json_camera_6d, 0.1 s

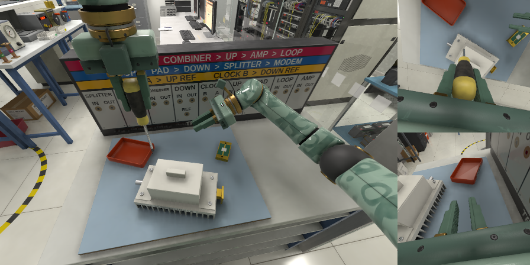R -7 -25 546, -87 47 19, -22 -68 70, 20. L -123 -59 321, 0 72 69, 99 -12 12, 29. Base. Head -7 44. Camera 491, 0 -72 -70
{"right": {"position": [-0.007, -0.025, 0.546], "rotation": [-0.452, -0.563, -0.692, -0.218, -0.682, 0.698], "gripper": 0.020}, "left": {"position": [-0.123, -0.059, 0.321], "rotation": [-0.172, -0.684, 0.709, 0.985, -0.123, 0.120], "gripper": 0.029}, "base": [0.000, 0.000, 0.000], "head": [-0.124, 0.770]}

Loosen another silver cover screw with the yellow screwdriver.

{"right": {"position": [-0.007, -0.025, 0.546], "rotation": [-0.451, -0.564, -0.692, -0.218, -0.682, 0.698], "gripper": 0.020}, "left": {"position": [-0.100, -0.058, 0.317], "rotation": [0.286, -0.664, 0.691, 0.958, 0.196, -0.208], "gripper": 0.000}, "base": [0.000, 0.000, 0.000], "head": [-0.124, 0.770]}
